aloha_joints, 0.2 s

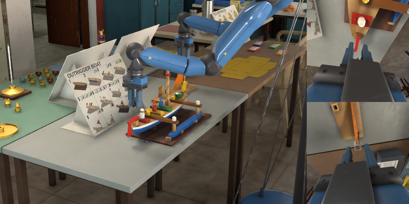R joints -1 42 57 0 -99 -89, 667 -209 161, 0 0 -100, 100 0 0, 35. L joints 37 31 77 -1 -107 -127, 507 539 166, 0 3 -100, -100 0 0, 24. Torso joints 754. Base. Camera -560 2189 901, 48 -81 -35, -86 -51 0
[0.638, 0.542, 1.344, -0.026, -1.872, -2.219, 0.25, -0.011, 0.726, 1.003, 0.001, -1.733, -1.560, 0.37, 0.754, 0.000, 0.000, 0.000]

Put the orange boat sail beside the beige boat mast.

[0.638, 0.542, 1.345, -0.026, -1.873, -2.219, 0.25, -0.009, 0.719, 0.934, 0.005, -1.648, -1.553, 0.37, 0.754, 0.000, 0.000, 0.000]
